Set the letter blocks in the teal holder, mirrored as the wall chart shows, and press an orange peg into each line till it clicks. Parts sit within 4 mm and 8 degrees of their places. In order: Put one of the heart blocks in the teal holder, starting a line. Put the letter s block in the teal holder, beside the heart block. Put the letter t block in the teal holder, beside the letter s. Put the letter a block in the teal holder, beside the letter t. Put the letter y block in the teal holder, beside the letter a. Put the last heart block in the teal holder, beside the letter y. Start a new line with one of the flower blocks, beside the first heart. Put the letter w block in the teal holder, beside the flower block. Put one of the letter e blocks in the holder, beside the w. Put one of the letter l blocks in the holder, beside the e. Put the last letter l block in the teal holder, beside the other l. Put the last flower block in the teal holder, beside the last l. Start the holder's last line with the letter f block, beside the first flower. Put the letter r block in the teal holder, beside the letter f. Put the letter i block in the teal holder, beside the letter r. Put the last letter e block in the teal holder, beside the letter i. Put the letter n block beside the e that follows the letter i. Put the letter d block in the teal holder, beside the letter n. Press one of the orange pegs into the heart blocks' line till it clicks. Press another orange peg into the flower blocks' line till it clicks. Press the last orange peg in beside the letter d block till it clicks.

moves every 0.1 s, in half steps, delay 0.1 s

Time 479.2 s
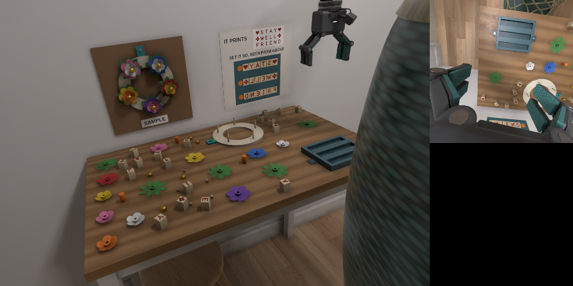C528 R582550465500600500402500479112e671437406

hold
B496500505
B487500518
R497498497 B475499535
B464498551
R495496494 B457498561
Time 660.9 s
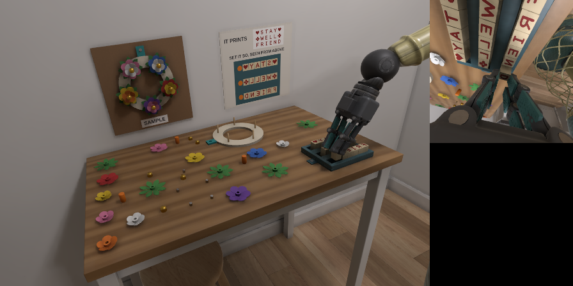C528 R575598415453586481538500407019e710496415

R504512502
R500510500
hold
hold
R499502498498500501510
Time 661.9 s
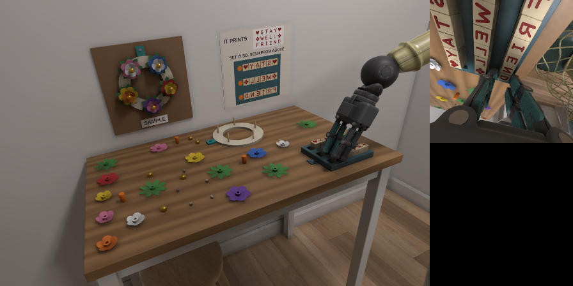C528 R576601415453586481538500407027e710497415

R492460499502500496500e498482494
R464452504504500492500
R435458510504500489500
R413474515504500486500e381432542
R405490514504500486500e367444544
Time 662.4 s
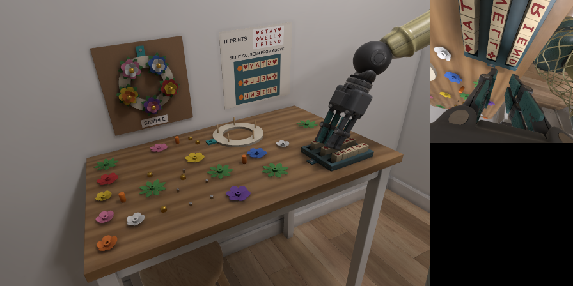C528 R567591417458589483538500407027e694483419

R402498517507500486500e353440537
R399502517507500484500e346442528
R396502516509500482500e342450520
R395504518509500482500
R390504519509500479500
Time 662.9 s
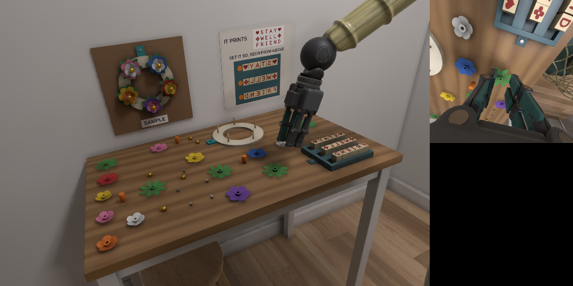C528 R540591421473596489538500407027e652470426

R390506519509500479500
R396506516509500479500
R413510515510500481500e369498487
R432516512509500482500e389504486
R455520509508500485500e414506488
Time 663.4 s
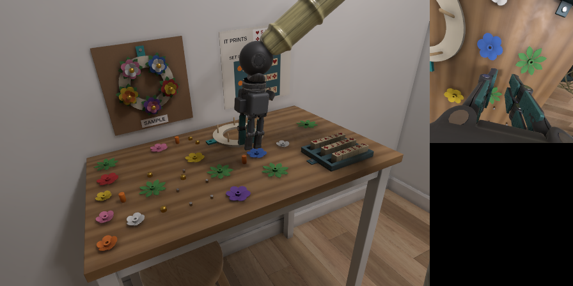C528 R513593425493600496538499408027e613467424

R473520505507500489500
R490516501505500493500
R498510501
R500504500
hold
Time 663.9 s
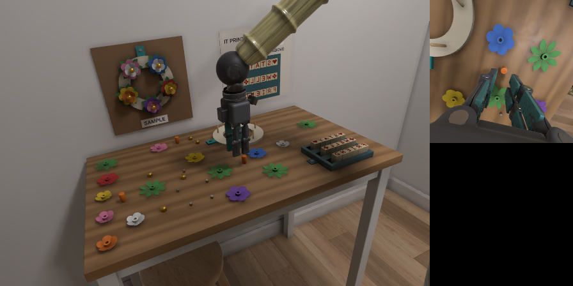C528 R508597426500600500538500408027e604468422

hold
hold
hold
R501500502
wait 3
R503508500
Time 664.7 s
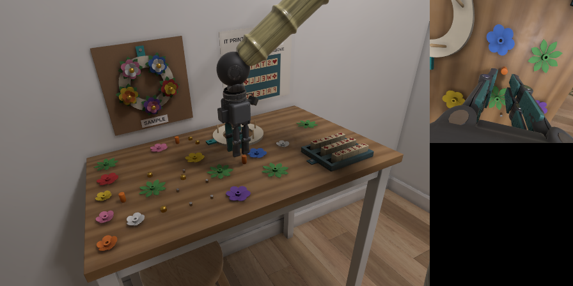C528 R508598427500600500538500408027e604468422

R504518502
R503526500
R500528500
R499522498
R500514500
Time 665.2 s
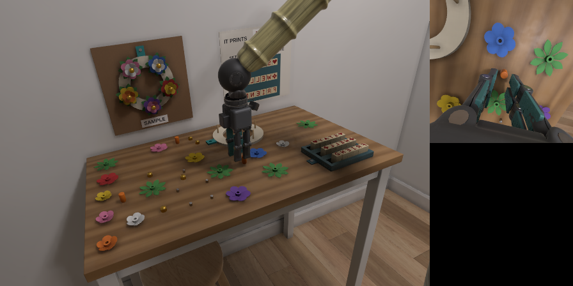C528 R509603427500600500538500408027e602471423

R500506500
hold
hold
R500500500500500500473
hold
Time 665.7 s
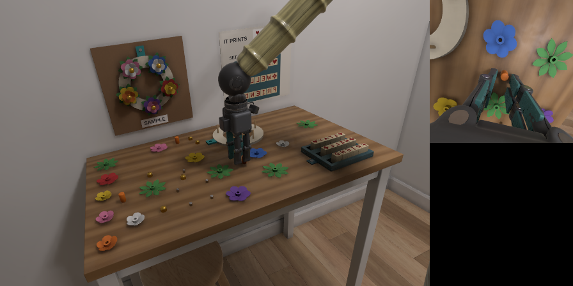C528 R508604427500600500538500408027e602471423

hold
hold
hold
hold
R500488497
R500468497
